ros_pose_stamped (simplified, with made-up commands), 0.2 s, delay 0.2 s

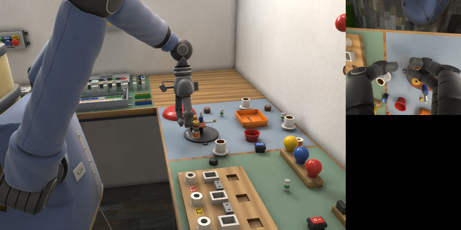R 521 57 75, 3 -25 -97, -14 96 -26, 22, tips 0 -23 159, 15 22 160, -15 20 160. Base. Camera 508 -975 571, -3 92 -40, 100 1 -4
pose: {position: {x: 0.5213, y: 0.0572, z: 0.0755}, orientation: {x: -0.071, y: 0.989, z: -0.129, w: 0.007}}
gripper: {position: 0.0220}
thumb: {thumb_x: 0.0000, thumb_y: -0.0232, thumb_z: 0.1586}
index: {index_x: 0.0152, index_y: 0.0222, index_z: 0.1602}
middle: {middle_x: -0.0152, middle_y: 0.0203, middle_z: 0.1598}
base: {forward: 0.0000, left: 0.0000, turn_left: 0.000}

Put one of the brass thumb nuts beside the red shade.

pose: {position: {x: 0.5199, y: 0.0602, z: 0.0780}, orientation: {x: -0.078, y: 0.989, z: -0.129, w: 0.008}}
gripper: {position: 0.0235}
thumb: {thumb_x: 0.0000, thumb_y: -0.0246, thumb_z: 0.1587}
index: {index_x: 0.0152, index_y: 0.0230, index_z: 0.1604}
middle: {middle_x: -0.0152, middle_y: 0.0235, middle_z: 0.1597}
